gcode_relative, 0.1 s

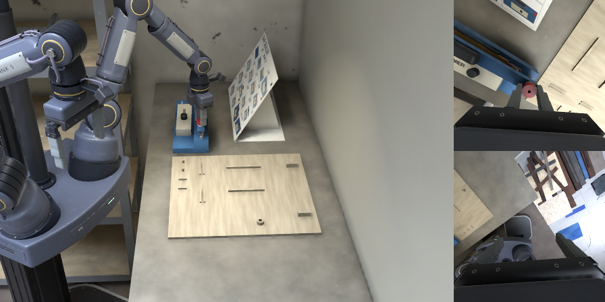R 380 -230 520, 0 0 -100, 0 -100 0, 110. L 225 531 133, 0 0 -100, 82 -57 0, 29. Base. Camera 1055 -919 1138, -37 74 -56, 89 45 0

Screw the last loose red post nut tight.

T1 G91 G1 X0.4 Y-0.1 Z-0.1
T2 G91 G1 X-0.2 Y-0.3 Z0.0 A0.0 B0.0 C-12.4 S16.0
